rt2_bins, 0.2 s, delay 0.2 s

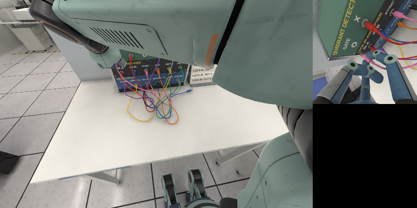R 519 301 1074, 72 -1 -69, -69 1 -72, 21, tips 0 28 102, 11 6 145, -11 9 146. Base. Head -9 49. Camera 96 198 1276, 65 -10 -75, -15 -99 0

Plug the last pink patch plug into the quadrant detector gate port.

0 134 128 130 128 128 122 245 128 128 128 128 128 128 128 128 128 128 128 128 128 128
